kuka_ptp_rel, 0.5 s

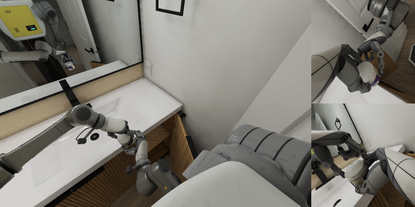R joints -30 -1 -20 131 119 34 -65, 468 -164 508, 89 25 -37, 36 -89 27, 61, tips 12 12 134, 26 90 135, 7 88 134, -11 47 60. L joints 62 20 -70 78 -77 59 105, 475 -154 539, 7 -19 -98, 61 78 -11, 43, tips 12 -10 134, 17 -89 136, 7 -47 71, -11 -45 62. Torso joints 845. Camera 117 -54 1101, 54 -46 -70, -65 -76 0

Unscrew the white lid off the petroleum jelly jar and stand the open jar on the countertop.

R: PTP_REL {A1 0.01, A2 0.04, A3 0.05, A4 0.00, A5 0.05, A6 0.00, A7 0.02}
R: GRIP(45.8)
L: PTP_REL {A1 3.68, A2 -4.65, A3 -1.29, A4 -8.10, A5 4.41, A6 12.48, A7 -20.10}
L: GRIP(53.9)
L: SET_thumb({thumb_x -1.4, thumb_y 7.8, thumb_z 0.4})
L: SET_index({index_x -0.6, index_y -10.0, index_z 0.0})
L: SET_middle({middle_x 0.0, middle_y 0.5, middle_z 6.3})
L: SET_ring({ring_x 0.0, ring_y 1.6, ring_z 5.7})
